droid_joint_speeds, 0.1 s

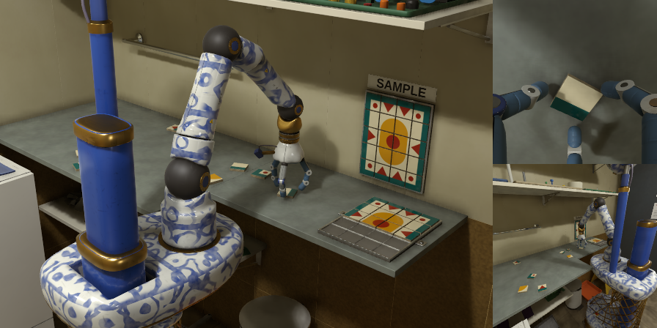R joints -18 21 -16 117 9 43 -30, 457 33 25, 0 0 -100, 89 46 0, 68, tips 0 -42 146, 36 21 146, -36 21 146. Torso joints 513. Base. Camera -816 -1154 838, 63 67 -39, 73 -68 1

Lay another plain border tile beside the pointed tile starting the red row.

[0.03, 0.06, 0.02, 0.04, 0.03, -0.10, -0.04, 0.52, 0.000, 0.000, 0.000, 0.000, 0.000, 0.000, 0.000, 0.000, 0.000, 0.000, 0.000, 0.000, 0.00]
